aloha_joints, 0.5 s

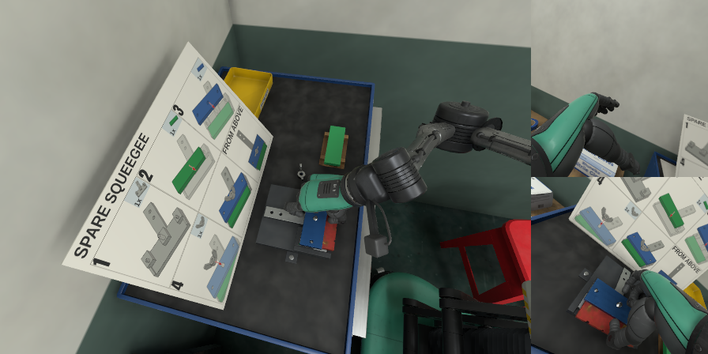R joints 62 44 -43 120 45 -98 51, 508 -151 32, -1 0 -100, 100 1 -1, 32, tips 16 14 109, 16 79 109, 6 43 74, -10 40 66, -22 39 60. L joints 29 17 18 141 25 -75 59, 510 271 233, 77 -52 -36, -63 -65 -42, 96, tips 15 12 123, 21 -106 124, 4 -106 125, -13 -107 122, -28 -104 102. Torso joints 232. Camera 516 60 591, 18 -45 -88, -97 -24 -8
[0.498, 0.301, 0.306, 2.457, 0.436, -1.317, 1.026, 1.00, 0.015, 0.012, 0.123, 0.021, -0.106, 0.124, 0.004, -0.106, 0.125, -0.013, -0.107, 0.122, -0.028, -0.104, 0.102, 1.081, 0.767, -0.747, 2.098, 0.777, -1.718, 0.890, 0.34, 0.016, 0.014, 0.109, 0.016, 0.079, 0.109, 0.006, 0.043, 0.074, -0.010, 0.040, 0.066, -0.022, 0.039, 0.060, 0.232]

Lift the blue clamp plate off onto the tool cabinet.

[0.498, 0.301, 0.306, 2.457, 0.435, -1.317, 1.026, 1.00, 0.015, 0.012, 0.123, 0.021, -0.106, 0.124, 0.004, -0.106, 0.125, -0.013, -0.107, 0.122, -0.028, -0.104, 0.102, 1.060, 0.777, -0.750, 2.103, 0.767, -1.697, 0.889, 0.24, 0.016, 0.022, 0.107, 0.016, 0.074, 0.108, 0.006, 0.044, 0.074, -0.010, 0.040, 0.066, -0.021, 0.039, 0.059, 0.232]
